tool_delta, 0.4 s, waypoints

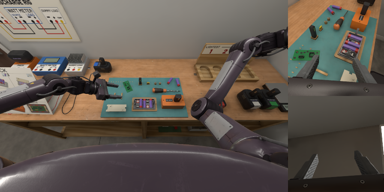R 581 93 303, 54 -73 -42, 14 -42 90, 79. L -153 508 346, 74 61 27, 35 0 -94, 73. Base. Head 0 58. Camera 1529, 0 85 53, 100 0 0

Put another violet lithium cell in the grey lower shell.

R462515470465460503500 L500500500 B500500500 E499500
